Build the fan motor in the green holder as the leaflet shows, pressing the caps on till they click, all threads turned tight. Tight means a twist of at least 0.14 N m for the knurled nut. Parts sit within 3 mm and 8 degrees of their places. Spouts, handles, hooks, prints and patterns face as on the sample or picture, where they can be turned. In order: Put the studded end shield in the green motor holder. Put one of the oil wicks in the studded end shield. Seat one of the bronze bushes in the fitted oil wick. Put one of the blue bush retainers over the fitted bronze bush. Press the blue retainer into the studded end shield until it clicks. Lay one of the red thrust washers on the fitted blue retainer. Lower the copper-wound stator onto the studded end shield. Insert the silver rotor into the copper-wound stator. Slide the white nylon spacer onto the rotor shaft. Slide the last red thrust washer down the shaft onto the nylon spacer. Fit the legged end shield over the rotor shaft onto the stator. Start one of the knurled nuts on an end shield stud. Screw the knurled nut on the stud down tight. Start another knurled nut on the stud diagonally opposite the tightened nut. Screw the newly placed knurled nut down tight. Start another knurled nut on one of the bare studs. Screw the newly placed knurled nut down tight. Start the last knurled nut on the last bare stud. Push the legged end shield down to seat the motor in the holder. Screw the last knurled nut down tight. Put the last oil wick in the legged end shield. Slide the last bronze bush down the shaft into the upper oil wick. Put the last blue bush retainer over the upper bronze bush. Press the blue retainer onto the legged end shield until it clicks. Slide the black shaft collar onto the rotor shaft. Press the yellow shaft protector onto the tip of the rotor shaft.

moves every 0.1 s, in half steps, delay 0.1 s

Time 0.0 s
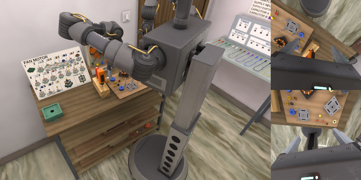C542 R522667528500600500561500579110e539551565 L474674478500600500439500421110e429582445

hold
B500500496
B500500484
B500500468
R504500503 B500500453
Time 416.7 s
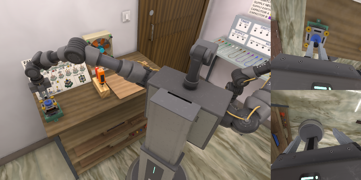C542 R645718435500600500581500442110e683602420 L363700445500600500583500556017e431610439

L500540500
L501542502
L498536501
L498526501
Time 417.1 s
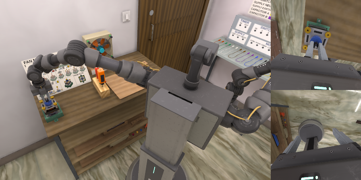C542 R645718435500600500581500442110e683602420 L363706445499600500582500557017e429614438

L501516502
hold
hold
hold
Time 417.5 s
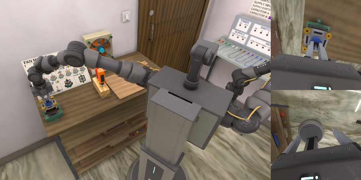C542 R645718435500600500581500442110e683602420 L363707445499600500582500557017e429615438

hold
L500504500
L500500500499500498510
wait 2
L500500500
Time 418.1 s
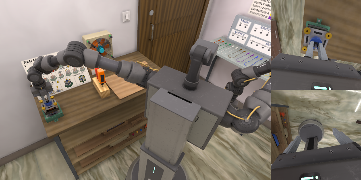C542 R645718435500600500581500442110e683602420 L363707445500600500582500557025e429615439

L500496500
L500488500
L500476500
L501460502
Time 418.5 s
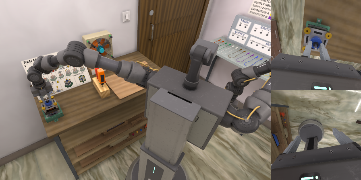C542 R645718435500600500581500442110e683602420 L363706445500600500582500557027e429614439

L504448505
L512452516
L523462533
L537474553
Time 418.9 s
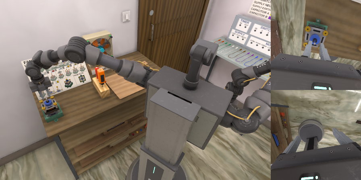C542 R645718435500600500581500442110e682602420 L364697446500600500582500557027e432609440

L548480572500500500507
L559486585
L563488589e522466514
L563490589
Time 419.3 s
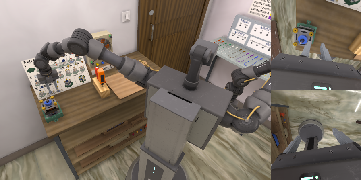C542 R645718435500600500581500442110e682602420 L374693460500600500583501556034e437600444

L563490589
L565490589502500499500
L568488589
L570486586
